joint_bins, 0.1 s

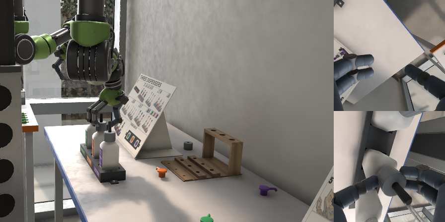R joints -47 -12 105 -12 -81 -135, 264 -2 128, -40 -2 -92, -92 -4 40, 30, tips 0 -23 128, 12 23 130, -12 25 130. L joints 18 -7 118 -42 -107 -102, 367 386 242, 0 0 -100, -34 94 0, 45, tips 0 32 130, 12 -31 131, -12 -31 131. Torso joints 817. Base. Camera -479 -1051 464, 69 69 -20, 71 -70 5

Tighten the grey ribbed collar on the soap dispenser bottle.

129 126 130 125 117 168 31 128 128 128 128 128 128 128 128 128 128 128 128 128 128 128 91 128 128 128 128 128 128 128 128 128 128 128 128 128
